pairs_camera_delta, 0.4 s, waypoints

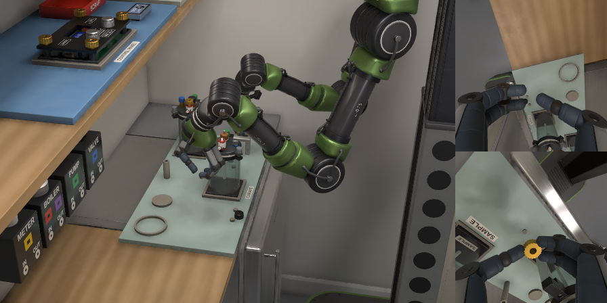R 40 -52 2117, 5 92 40, 66 27 -70, 15, tips 0 -16 129, 12 16 131, -12 16 130. L -70 57 1681, -1 87 49, -86 -26 45, 13, tips 0 16 129, 12 -15 131, -12 -15 130. Base. Camera 1117, 0 -87 -49

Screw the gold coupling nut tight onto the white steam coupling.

R: position x=-45 y=-26 z=-165 rotation rx=+0.1 ry=-16.0 rz=-11.5 grip=-15 thumb thumb_x=+0 thumb_y=+5 thumb_z=-3 index index_x=+0 index_y=-6 index_z=-3 middle middle_x=+0 middle_y=-4 middle_z=-2 | L: position x=-1 y=+0 z=+0 grip=+1 thumb thumb_x=+0 thumb_y=+0 thumb_z=+0 index index_x=+0 index_y=+0 index_z=+0 middle middle_x=+0 middle_y=+0 middle_z=+0 | base forward=+0 left=+0 turn_left=+0.0
